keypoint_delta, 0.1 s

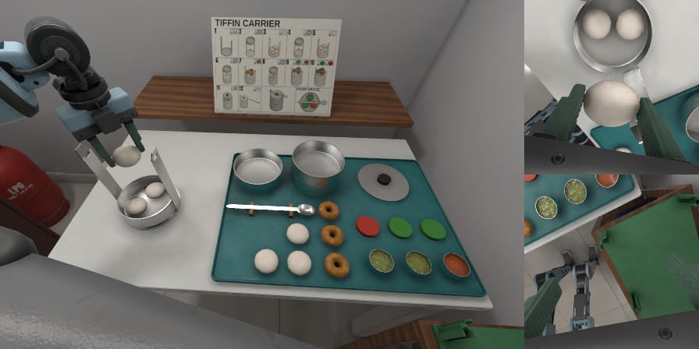R 401 255 84, 1 100 0, 96 -1 -27, 110. L -293 345 356, 5 100 -5, 71 0 71, 54. Base. Head 16 49. Camera 573, 0 76 65, 100 0 0

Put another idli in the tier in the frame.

R500500500 L490537510521496473527496479 B500500500 E500500
